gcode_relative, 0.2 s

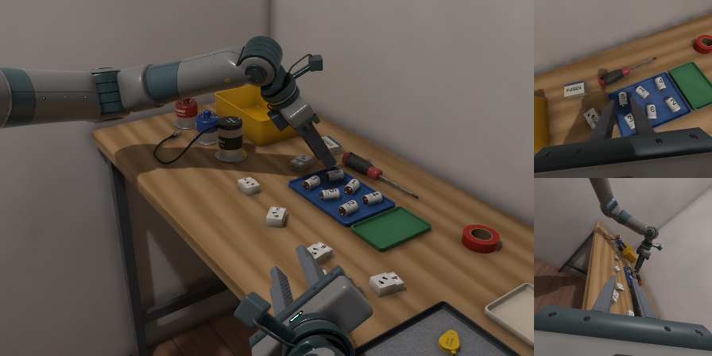R 572 181 936, -16 96 -21, 72 26 64, 33. L 621 642 863, 49 23 -84, 42 -91 0, 33. Camera 584 -402 1392, -7 87 -49, 100 8 1

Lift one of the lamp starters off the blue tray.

T2 G91 G1 X1.0 Y0.3 Z-1.6
